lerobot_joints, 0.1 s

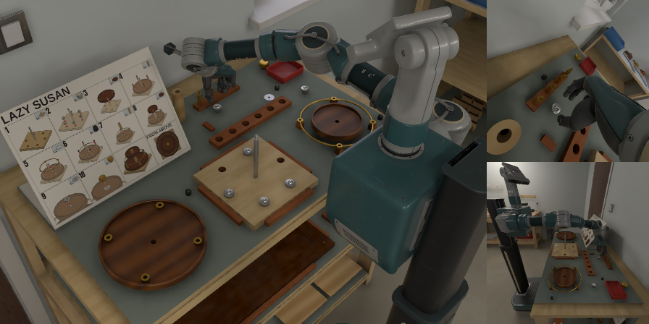R joints 97 4 -120 45 -98 89 -66, 709 -104 85, -1 1 -100, 27 -96 -1, 42, tips 15 18 124, 24 75 126, 6 75 126, -10 40 66, -21 39 60. Torso joints 649. Base. Camera -296 688 1066, 53 -47 -70, -67 -74 0
{"j1.pos": 96.7, "j2.pos": 4.1, "j3.pos": -119.9, "j4.pos": 44.5, "j5.pos": -97.7, "j6.pos": 89.3, "j7.pos": -65.8, "grip.pos": 43, "thumb_x.pos": 15.2, "thumb_y.pos": 18.3, "thumb_z.pos": 124.5, "index_x.pos": 23.9, "index_y.pos": 74.6, "index_z.pos": 125.6, "middle_x.pos": 6.1, "middle_y.pos": 75.1, "middle_z.pos": 125.6, "ring_x.pos": -9.7, "ring_y.pos": 39.8, "ring_z.pos": 66.0, "little_x.pos": -21.1, "little_y.pos": 39.4, "little_z.pos": 59.6, "t1.pos": 648.6, "forward.pos": 0.0, "left.pos": 0.0, "turn_left.pos": 0.0}

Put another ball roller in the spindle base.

{"j1.pos": 95.2, "j2.pos": 3.8, "j3.pos": -120.3, "j4.pos": 43.9, "j5.pos": -98.5, "j6.pos": 87.8, "j7.pos": -65.0, "grip.pos": 43, "thumb_x.pos": 15.3, "thumb_y.pos": 18.3, "thumb_z.pos": 124.5, "index_x.pos": 23.8, "index_y.pos": 74.2, "index_z.pos": 125.5, "middle_x.pos": 6.0, "middle_y.pos": 74.4, "middle_z.pos": 125.6, "ring_x.pos": -9.8, "ring_y.pos": 39.8, "ring_z.pos": 65.9, "little_x.pos": -20.9, "little_y.pos": 39.4, "little_z.pos": 59.7, "t1.pos": 648.6, "forward.pos": 0.0, "left.pos": 0.0, "turn_left.pos": 0.0}
